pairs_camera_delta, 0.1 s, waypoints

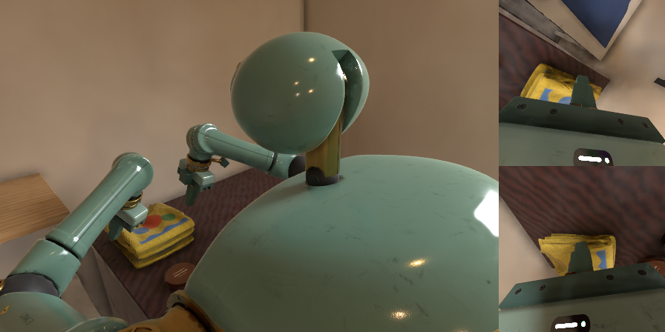R -179 106 855, -27 86 43, 69 48 -53, 0. L -337 169 708, -42 76 50, -82 -56 15, 0. Base. Camera 487, -6 -94 -35

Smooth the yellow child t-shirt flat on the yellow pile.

R: position x=+0 y=-7 z=-2 rotation rx=+0.2 ry=+0.0 rz=-0.1 grip=+1 | L: position x=+0 y=-6 z=-2 rotation rx=-0.1 ry=+0.3 rz=+0.0 grip=+1 | base forward=+0 left=+0 turn_left=+0.0
